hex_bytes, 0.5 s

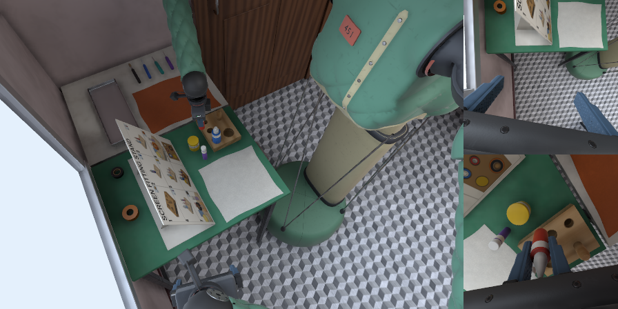R -123 944 676, 0 100 0, -8 0 100, 25. L -56 699 74, -10 91 39, 97 0 25, 110. Base. Camera 1880, 0 87 48, 100 0 0

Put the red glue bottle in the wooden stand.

69D8E898E800800800FFF800800800800800800000800800800
